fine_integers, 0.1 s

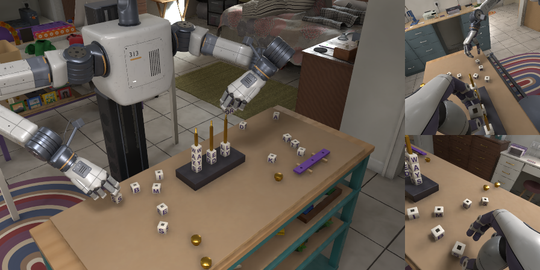R 400 -341 873, -10 39 -91, 97 26 0, 36, tips 15 21 124, 24 72 125, 6 72 126, -10 40 66, -22 39 59. L 495 60 1033, -40 -1 -92, -3 100 0, 19, tips 15 -29 124, 24 -61 125, 6 -63 125, -10 -42 56, -22 -41 51. Base. Camera 1189 -668 1564, -63 56 -53, 67 74 -1
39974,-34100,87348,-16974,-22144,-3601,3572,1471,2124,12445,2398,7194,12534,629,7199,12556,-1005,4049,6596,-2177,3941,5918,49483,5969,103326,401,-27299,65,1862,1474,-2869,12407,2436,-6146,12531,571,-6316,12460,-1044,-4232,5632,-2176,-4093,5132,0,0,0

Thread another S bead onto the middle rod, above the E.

39950,-33065,85236,-17030,-22027,-3630,3600,1487,2087,12446,2396,7200,12532,622,7162,12551,-1006,4050,6611,-2152,3942,5885,48197,5933,102086,853,-27336,233,384,1681,-4960,11713,2249,-5059,12148,535,-5393,12089,-1066,-4254,5608,-2130,-4093,5122,1,-15,1
